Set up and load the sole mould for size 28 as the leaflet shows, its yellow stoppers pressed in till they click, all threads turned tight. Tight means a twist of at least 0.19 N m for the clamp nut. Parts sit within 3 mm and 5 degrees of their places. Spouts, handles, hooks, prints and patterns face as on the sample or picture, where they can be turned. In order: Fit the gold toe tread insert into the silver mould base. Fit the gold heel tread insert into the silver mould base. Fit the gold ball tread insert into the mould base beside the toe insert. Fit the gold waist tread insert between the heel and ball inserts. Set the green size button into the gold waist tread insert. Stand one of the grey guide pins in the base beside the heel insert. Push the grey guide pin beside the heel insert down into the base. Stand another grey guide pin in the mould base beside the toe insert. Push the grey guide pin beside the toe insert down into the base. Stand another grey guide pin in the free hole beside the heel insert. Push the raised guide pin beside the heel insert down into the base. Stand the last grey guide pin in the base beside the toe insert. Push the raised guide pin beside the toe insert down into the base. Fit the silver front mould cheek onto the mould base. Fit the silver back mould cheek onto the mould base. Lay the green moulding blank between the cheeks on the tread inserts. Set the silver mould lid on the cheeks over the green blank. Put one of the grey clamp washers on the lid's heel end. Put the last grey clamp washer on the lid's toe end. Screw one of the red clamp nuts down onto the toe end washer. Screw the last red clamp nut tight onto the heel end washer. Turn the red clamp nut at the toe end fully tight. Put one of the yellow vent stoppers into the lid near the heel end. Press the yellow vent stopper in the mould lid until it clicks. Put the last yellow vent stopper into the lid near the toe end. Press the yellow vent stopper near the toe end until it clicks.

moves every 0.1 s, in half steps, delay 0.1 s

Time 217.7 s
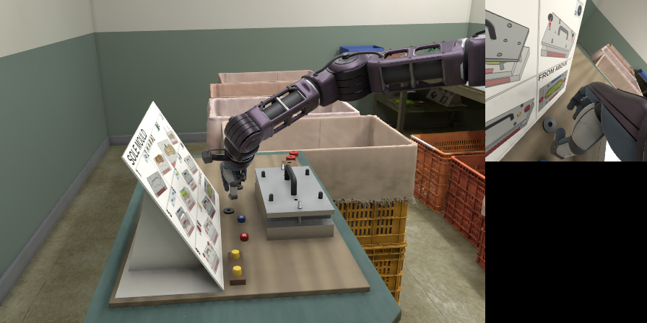C520 R490607487500600499480501598021t514516591i514563592m505536562r492534555l482533550e556539482

R500514498
hold
hold
hold
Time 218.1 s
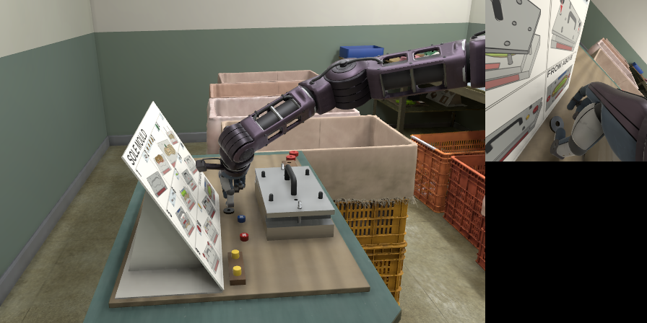C520 R490610487500600500483500599021t514516591i514563592m505536562r492534555l482533550e555540479

R502516498
R502530498
R502538498
R502530500500500498500
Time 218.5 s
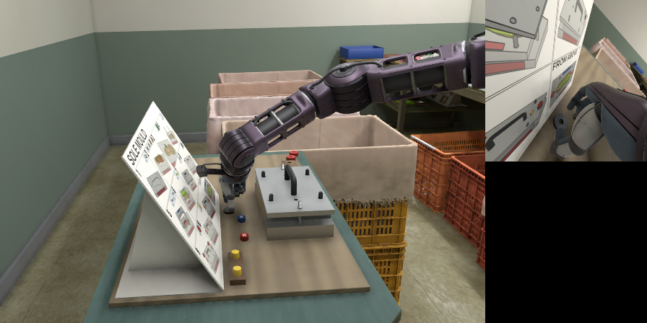C520 R490615487500600500483500599021t514516591i514563592m505536562r492534555l482533550e555543477

R502516500
hold
hold
R502502498t500505499i500495500
hold
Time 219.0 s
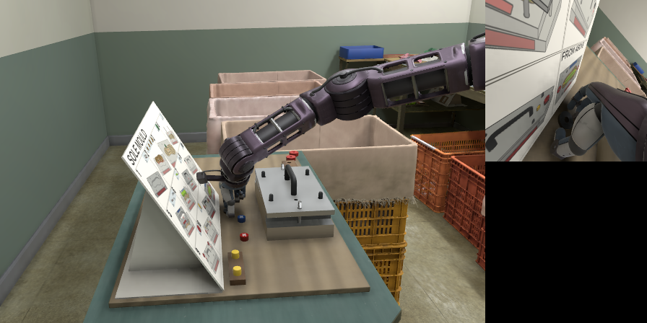C520 R490617487500600500483500599021t514516591i514562591m505536562r492534555l482533550e555545476

Rt500505500
R502500496i500495500
hold
Rt500501500i500496501
